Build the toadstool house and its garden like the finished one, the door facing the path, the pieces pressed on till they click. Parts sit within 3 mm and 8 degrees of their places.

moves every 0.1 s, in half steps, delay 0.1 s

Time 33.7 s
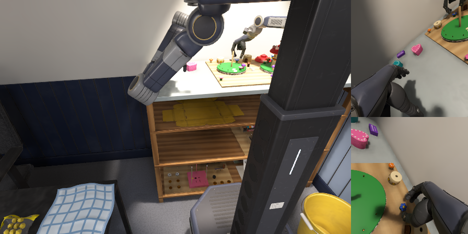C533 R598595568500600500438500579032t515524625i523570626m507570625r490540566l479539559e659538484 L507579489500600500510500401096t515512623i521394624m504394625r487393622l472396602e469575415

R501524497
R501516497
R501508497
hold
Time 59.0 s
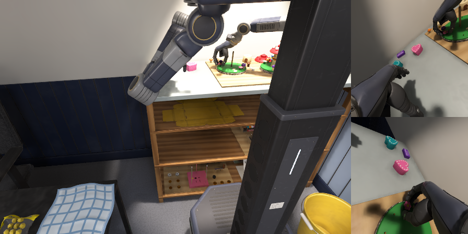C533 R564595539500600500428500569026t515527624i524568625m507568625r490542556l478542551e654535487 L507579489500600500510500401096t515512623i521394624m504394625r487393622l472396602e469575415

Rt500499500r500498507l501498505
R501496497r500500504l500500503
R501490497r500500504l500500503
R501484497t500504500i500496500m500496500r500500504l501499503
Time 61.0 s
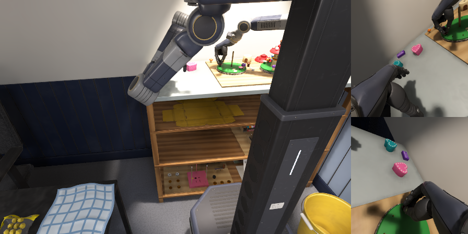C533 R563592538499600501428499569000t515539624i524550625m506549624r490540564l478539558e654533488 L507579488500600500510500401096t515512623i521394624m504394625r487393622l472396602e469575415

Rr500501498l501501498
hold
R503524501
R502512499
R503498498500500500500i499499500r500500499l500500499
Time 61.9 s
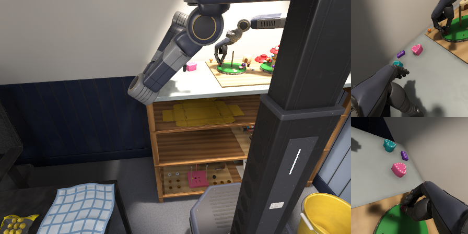C533 R563591539499600500429500570005t515537624i524557625m507557625r490541563l479540557e654532488 L507579489500600500510500401096t515512623i521394624m504394625r487393622l472396602e469575415

R490494557500522500500t500490500r500500502l500500502
R484498575500528500500t500496500e441492519
R483502583500532500500i500501500r500499501l500500501e429490520
R483502583502534499500
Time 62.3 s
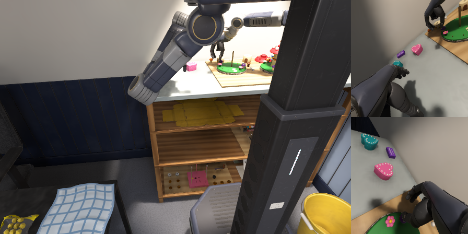C533 R560590554499600499442500582032t515524624i524571625m506570625r490541565l479539559e645531491 L507579489500600500510500401096t515512623i521394624m504394625r487393622l472396602e469575415

R485502576502532499500
R488500565502528499500
R492504546502520499500
R496506527500512500500
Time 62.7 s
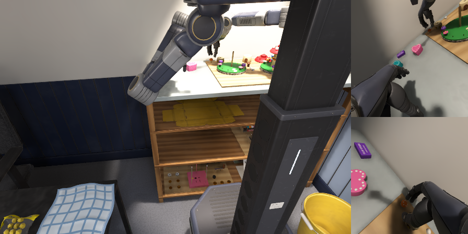C533 R557590570500600499462501593032t515523624i524570625m506571625r490540566l478539560e628530494 L506579489500600500510500401096t515512623i521394624m504394625r487393622l472396602e469575415

R500504512
hold
R503498498503500501500
hold
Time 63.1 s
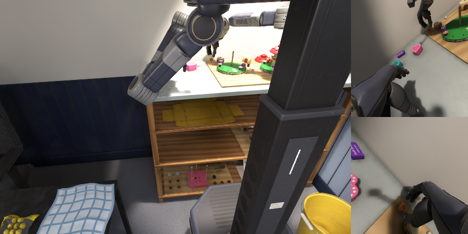C533 R556591573500600499465501594032t515523624i524570625m506571625r490540566l478539560e622531493 L507579489500600500510500401096t515512623i521394624m504394625r487393622l472396602e469575415

hold
hold
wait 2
R501498494
hold
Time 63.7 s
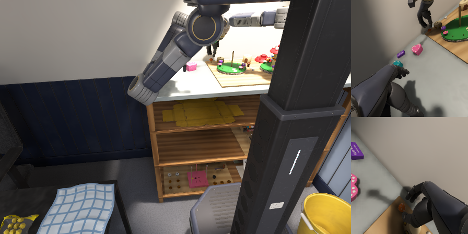C533 R556591572500600500466500594032t515523624i524570625m506571625r490540566l478539560e623531493 L507579489500600500510500401096t515512623i521394624m504394625r487393622l472396602e469575415

hold
hold
R503506498
R503516501
R503524501
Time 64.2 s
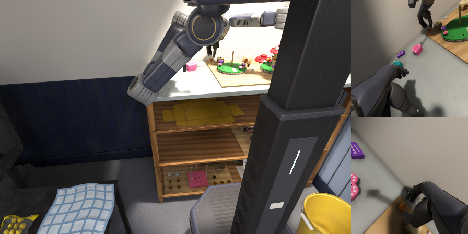C533 R557592572500600500466500594032t515523624i524570625m506571625r490540566l478539560e623531493 L507579489500600500510500401096t515512623i521394624m504394625r487393622l472396602e469575415

R502528499
R503524498
R502516496
hold
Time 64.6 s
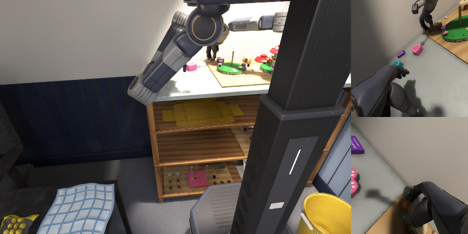C533 R557598573500600500466500594032t515523624i524570625m506571625r490540566l478539560e622535493 L506579489500600500510500401096t515512623i521394624m504394625r487393622l472396602e469575415

hold
Rt500505500i500496500m500497500
Rt500506500i500495500m500496500
Ri500495500
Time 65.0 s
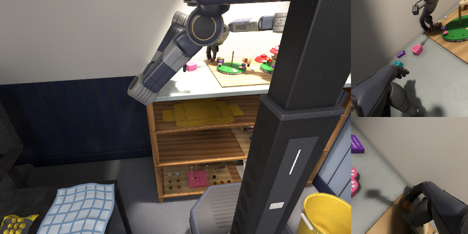C533 R557599573500600500466500594029t515525624i524569625m506569625r490540566l478539560e621535493 L507579489500600500510500401096t515512623i521394624m504394625r487393622l472396602e469575415

Rt500505500i500495500m500496500
Rt500504500i500495500m500496500
Rt500499500i500499500m500496501
Rm500496501
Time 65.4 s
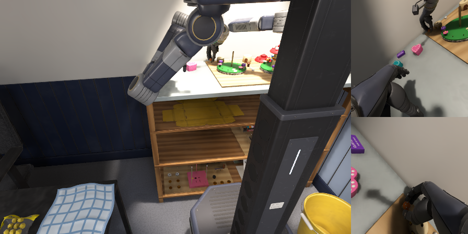C533 R557598573500600500466500594020t515529625i524564626m506564625r490540566l478539560e621535493 L507579489500600500510500401096t515512623i521394624m504394625r487393622l472396602e469575415

R503500498m500495500
Rt501506499i499496499m500499499
Rt501512497i499494498m500498498r500500498l500501498
R502498496t501511498i499495499m500500499r500500497l501500497
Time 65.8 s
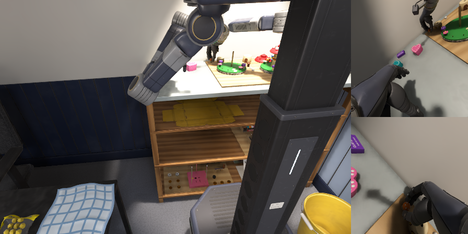C533 R557598573500600500465500594020t515528625i524563625m506562625r490540566l478539560e621535493 L507579489500600500510500401096t515512623i521394624m504394625r487393622l472396602e469575415

R502488496m500498499e499486503
R507474496500498500500t501510498i499494499m500496499r500500497l501501497e507484503
R521462484500492500500t501510497m500495498r500500497l501501497e538482504
R538458470500484500500e569486500
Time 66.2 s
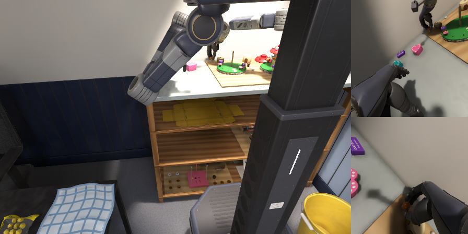C533 R557595572500600500464500593018t515530625i524564626m507563625r490540562l479540556e623533493 L506579489500600500510500401096t515512623i521394624m504394625r487393622l472396602e469575415

R561462458500476500500t501511497i499493498r500500497l500500498e597492491
R576466448500470500500t501513496l500500498e611494483
R580474440498466501500t501514496i499492497m499495498r500501497l500500498e610500474
R579480439498466501500t501515496l500501498e601508465
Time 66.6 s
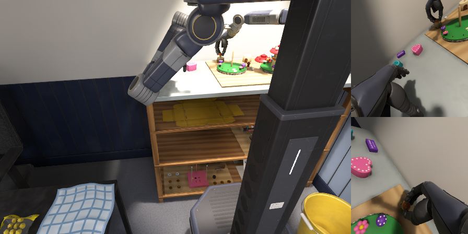C533 R571587562500600500447500585018t515530624i524563626m507562625r490540559l479540553e643530491 L507579489500600500510500401096t515512623i521394624m504394625r487393622l472396602e469575415

R582488439500464500500e592512459
R582498439500464500500r499501499l500501499
R575506444498468501500i499492498m500494498r499501499l500501499
R566512452497470499500
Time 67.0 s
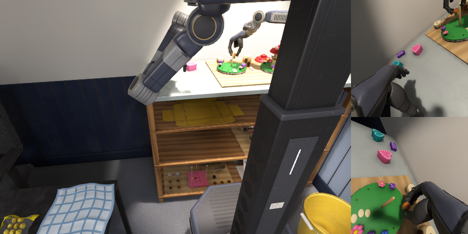C533 R589586549500600501427500568017t514531624i524563625m506562625r490542557l479541552e665532482 L507579489500600500510500401096t515512623i521394624m504394625r487393622l472396602e469575415

R546514465497478499500
R525514479498490501500
R511510491500496500500t502512497i499493498m500495498r500501499
R502502496t501510497i499494498m500497498
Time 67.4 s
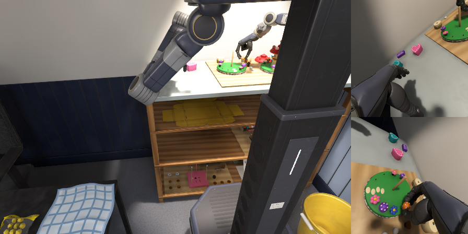C533 R598589543500600500418500558017t514531624i524563626m506562625r490542556l478542551e674538474 L507579489500600500510500401096t515512623i521394624m504394625r487393622l472396602e469575415

hold
hold
R498504501500502500500t502510497
R497512502500504500500
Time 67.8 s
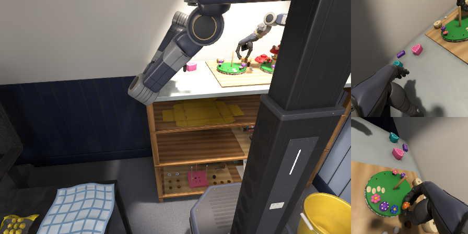C533 R598589543500600500418500557018t514530624i524563625m506563624r490543556l478542551e674538474 L507579489500600500510500401096t515512623i521394624m504394625r487393622l472396602e469575415

R498516501500504500500e497502502
R500516500500504500500e497502502
R499514498e497508499
R499514498e497508499
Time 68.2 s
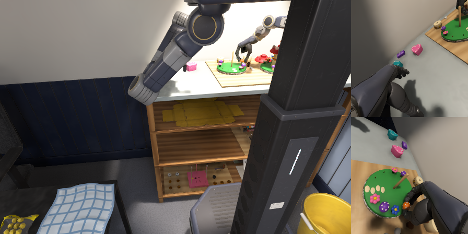C533 R597593543500600500420500560018t515530624i524563625m506562624r490543556l478542551e674538474 L507579489500600500510500401096t515512623i521394624m504394625r487393622l472396602e469575415

hold
R501502497
Rt502512497i499493498m500496499
Rt502513497i499492498
Rt501511497i499494498
